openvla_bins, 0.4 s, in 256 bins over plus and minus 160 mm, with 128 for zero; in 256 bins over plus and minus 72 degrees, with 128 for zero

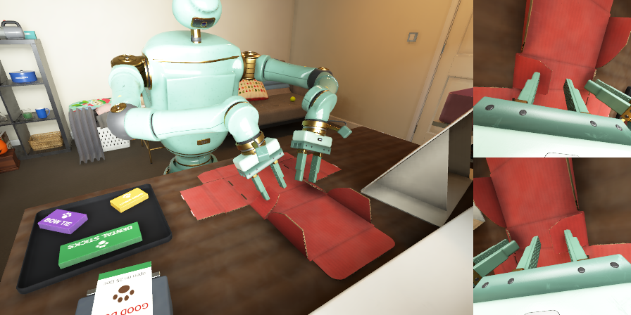R 94 80 626, 43 84 33, -81 52 -26, 45. L 191 54 676, -17 99 2, -83 -13 -55, 45. Base. Camera 404, 0 -89 -45

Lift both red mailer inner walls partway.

72 108 109 118 125 149 115 164 85 155 140 130 109 115 128 128 128
